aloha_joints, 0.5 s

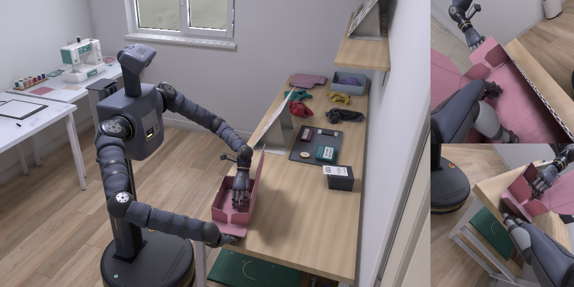R joints 62 51 -79 68 110 -64 -95, 555 -315 3, 15 -9 -98, -12 99 -11, 29, tips 55 104 74, 26 144 97, 5 153 102, -18 144 98, -40 123 85. L joints 48 28 -62 86 77 -61 -42, 517 39 15, 2 -1 -100, -12 99 -2, 90, tips 15 8 124, 21 -99 125, 4 -96 124, -13 -99 122, -28 -99 105. Torso joints 662. Base. Camera 906 -1247 1085, -31 81 -50, 93 36 -1
[0.840, 0.493, -1.079, 1.496, 1.347, -1.068, -0.728, 0.94, 0.015, 0.008, 0.124, 0.021, -0.099, 0.125, 0.004, -0.096, 0.124, -0.013, -0.099, 0.122, -0.028, -0.099, 0.105, 1.073, 0.890, -1.374, 1.194, 1.922, -1.117, -1.651, 0.30, 0.055, 0.104, 0.074, 0.026, 0.144, 0.097, 0.005, 0.153, 0.102, -0.018, 0.144, 0.098, -0.040, 0.123, 0.085, 0.662, 0.000, 0.000, 0.000]

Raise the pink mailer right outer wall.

[0.825, 0.483, -1.088, 1.453, 1.352, -1.063, -0.758, 0.94, 0.016, 0.003, 0.125, 0.021, -0.099, 0.125, 0.003, -0.107, 0.126, -0.013, -0.100, 0.122, -0.028, -0.100, 0.105, 1.082, 0.886, -1.355, 1.247, 1.999, -1.118, -1.614, 0.31, 0.055, 0.104, 0.075, 0.026, 0.144, 0.097, 0.004, 0.154, 0.102, -0.018, 0.146, 0.097, -0.040, 0.122, 0.085, 0.660, 0.000, 0.000, 0.000]
